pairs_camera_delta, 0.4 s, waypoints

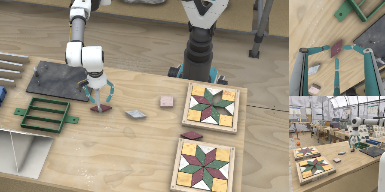R -187 33 1752, 1 61 79, -6 -79 61, 56, tips 0 -35 200, 29 17 199, -30 17 199. Base. Camera 1446, -1 -61 -79

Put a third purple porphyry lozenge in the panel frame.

position x=+0 y=+15 z=+16 grip=+1 thumb thumb_x=+0 thumb_y=+0 thumb_z=+0 index index_x=+0 index_y=+0 index_z=+0 middle middle_x=+0 middle_y=+0 middle_z=+0 | base forward=+0 left=+0 turn_left=+0.0
